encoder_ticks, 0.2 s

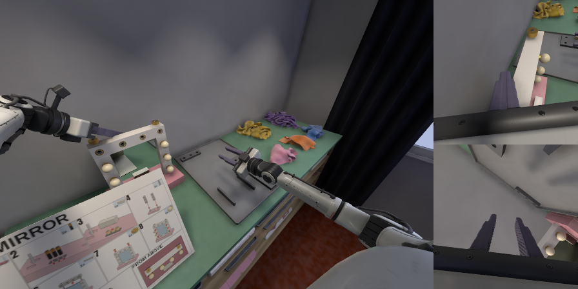R joints 8 49 -15 94 38 -10 -16, 643 -375 130, 97 18 -19, -24 86 -45, 42. L joints 105 -18 129 34 105 64 -77, 765 30 287, 48 -63 -61, -79 -61 0, 0. Torso joints 397. Base. Head -30 33. Camera 147 -44 566, 73 -42 -55, -50 -87 0
2137,2600,1882,3112,2481,1933,1866,42,3241,1840,3514,2440,3238,2776,1173,0,397,0,0,2048,1707,2424

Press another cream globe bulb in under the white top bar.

2108,2598,1944,3121,2506,1850,1903,42,3240,1832,3517,2454,3238,2779,1165,0,397,0,0,2048,1707,2424
